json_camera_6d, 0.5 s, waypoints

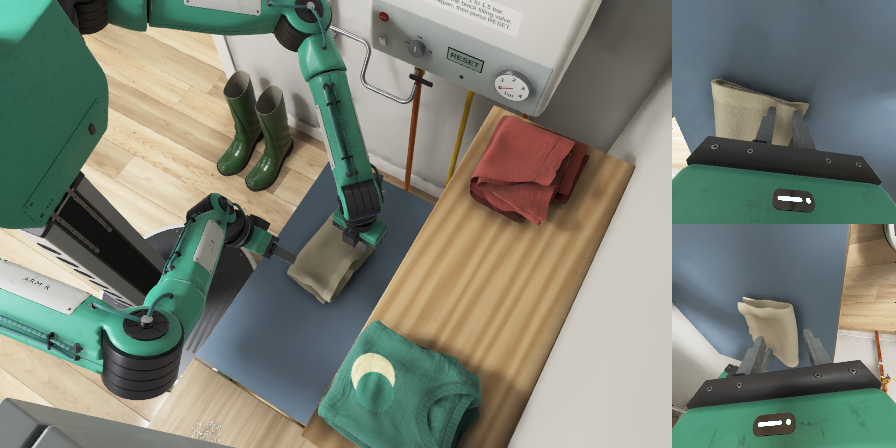R -120 65 1246, 56 38 74, -71 -24 66, 56. L 53 43 1307, 3 43 90, 82 50 -27, 25. Base. Camera 2142, -6 -40 -91
{"right": {"position": [-0.120, 0.065, 1.246], "rotation": [-0.430, 0.893, -0.131, -0.707, -0.243, 0.664], "gripper": 0.056}, "left": {"position": [0.053, 0.043, 1.307], "rotation": [0.565, -0.751, 0.341, 0.824, 0.500, -0.267], "gripper": 0.025}, "base": [0.000, 0.000, 0.000]}

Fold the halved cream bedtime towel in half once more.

{"right": {"position": [-0.120, 0.065, 1.247], "rotation": [-0.431, 0.893, -0.131, -0.707, -0.243, 0.664], "gripper": 0.056}, "left": {"position": [0.045, 0.027, 1.283], "rotation": [0.572, -0.731, 0.373, 0.817, 0.466, -0.340], "gripper": 0.030}, "base": [0.000, 0.000, 0.000]}
